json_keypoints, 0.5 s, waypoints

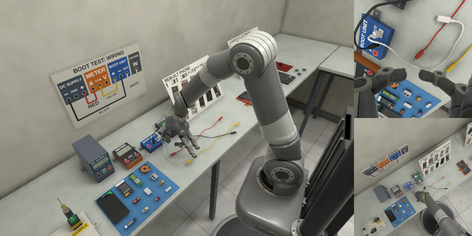R 553 -43 912, 23 11 -97, -95 -18 -25, 21, tips 0 -24 158, 30 123 159, 0 21 160, -30 125 157. Base. Camera 84 592 1721, 43 -64 -63, -85 -52 -6
{"arm": {"points": [525.1, -55.7, 1027.8, 572.5, -39.1, 916.9, 533.2, -46.6, 906.7], "thumb": [0.0, -23.8, 157.9], "index": [30.3, 122.8, 158.8], "middle": [0.0, 20.7, 160.3], "ring": [-30.3, 125.2, 156.6]}, "base": [0.0, 0.0, 0.000]}

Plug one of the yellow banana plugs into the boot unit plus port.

{"arm": {"points": [462.8, -83.1, 1017.3, 487.8, -48.0, 903.4, 447.6, -38.8, 904.8], "thumb": [0.0, -23.5, 158.1], "index": [30.3, 124.7, 157.0], "middle": [0.0, 21.2, 160.1], "ring": [-30.3, 123.6, 157.6]}, "base": [0.2, 0.0, 0.000]}
